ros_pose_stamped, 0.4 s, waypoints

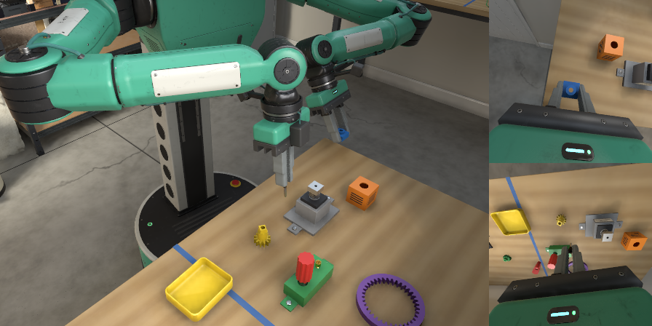R 617 -168 157, 17 -3 -98, -28 96 -8, 9. L 506 117 77, 49 9 -86, 18 -98 0, 29. Base. Camera 1026 -559 630, -63 47 -62, 59 81 0
right_pose: {position: {x: 0.6172, y: -0.1684, z: 0.1574}, orientation: {x: -0.144, y: 0.986, z: -0.028, w: 0.083}}
right_gripper: {position: 0.0088}
left_pose: {position: {x: 0.5061, y: 0.1167, z: 0.0770}, orientation: {x: -0.962, y: -0.086, z: -0.260, w: 0.026}}
left_gripper: {position: 0.0288}
base: {forward: 0.0000, left: 0.0000, turn_left: 0.000}

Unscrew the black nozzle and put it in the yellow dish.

right_pose: {position: {x: 0.6206, y: -0.3206, z: 0.1452}, orientation: {x: 0.044, y: 0.973, z: -0.037, w: 0.222}}
right_gripper: {position: 0.0060}
left_gripper: {position: 0.0194}
